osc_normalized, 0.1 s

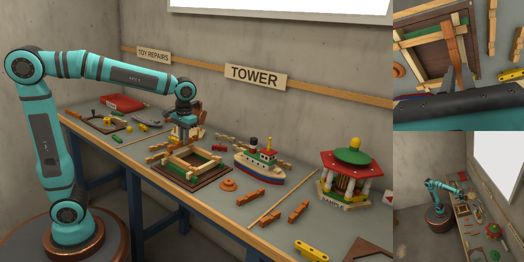R 536 -90 113, 0 0 -100, -41 91 0, 15. Base. Camera 155 -1129 636, 36 85 -40, 93 -38 4

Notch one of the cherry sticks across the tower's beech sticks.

[-0.004, 0.000, -0.023, 0.000, 0.000, 0.000, 1.00, 0.000, 0.000, 0.000]
